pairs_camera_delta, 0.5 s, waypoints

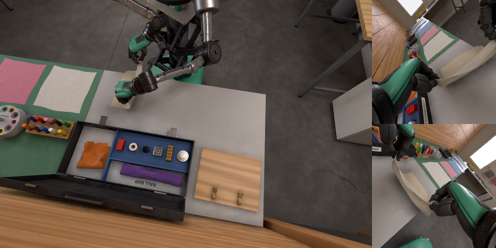R -226 -306 915, -14 38 91, -95 21 -24, 0, tips 16 44 123, 22 56 126, 5 55 124, -13 50 121, -28 52 109. L -257 -126 849, -14 33 93, 96 26 5, 0, tips 12 -43 123, 22 -48 125, 2 -48 126, -12 -47 122, -27 -49 110. Base. Camera 1687, 1 -35 -94

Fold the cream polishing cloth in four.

R: position x=+12 y=+7 z=+13 rotation rx=+0.5 ry=+1.1 rz=-1.3 thumb thumb_x=+1 thumb_y=+9 thumb_z=-3 index index_x=-2 index_y=-9 index_z=-4 middle middle_x=+0 middle_y=+0 middle_z=-1 ring ring_x=+0 ring_y=+0 ring_z=+0 little little_x=+0 little_y=+1 little_z=+0 | L: position x=+12 y=+6 z=+13 rotation rx=-0.2 ry=+1.8 rz=-0.2 thumb thumb_x=+7 thumb_y=-26 thumb_z=-13 index index_x=-3 index_y=+17 index_z=-8 middle middle_x=+3 middle_y=+9 middle_z=-5 ring ring_x=+0 ring_y=-1 ring_z=+0 little little_x=+0 little_y=+0 little_z=+0 | base forward=+0 left=+0 turn_left=+0.0
